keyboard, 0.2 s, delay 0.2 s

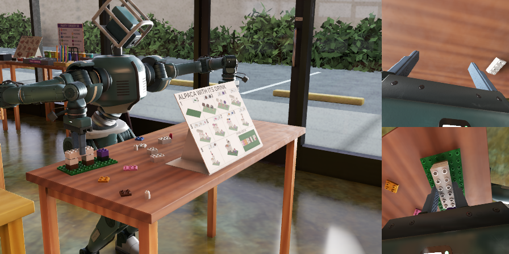R -387 436 1399, 1 100 0, -72 0 70, 30. L 183 387 1994, 0 100 0, -64 0 -77, 110. Base. Camera 503, 0 24 97, 100 -1 0

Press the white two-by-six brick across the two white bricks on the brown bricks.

R> f7 x30
